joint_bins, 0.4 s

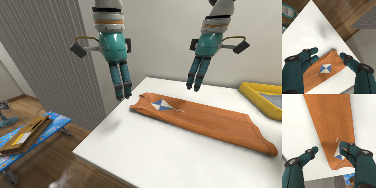R joints 90 57 -81 93 90 -79 -87, 510 -196 930, 6 -3 -100, -79 62 -6, 56, tips 0 -37 146, 12 36 147, -12 36 147. L joints 106 45 -96 103 -88 68 103, 457 65 931, 13 0 -99, 91 40 12, 55, tips 0 37 145, 12 -36 146, -12 -36 147. Torso joints 481. Base. Head 0 30. Camera 199 0 1061, 87 0 -50, 0 -100 0

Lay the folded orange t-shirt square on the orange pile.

129 121 125 109 137 126 164 113 128 128 128 128 128 128 128 128 128 128 106 132 113 132 129 164 113 128 128 128 128 128 128 128 128 128 128 128 128 128 128 128
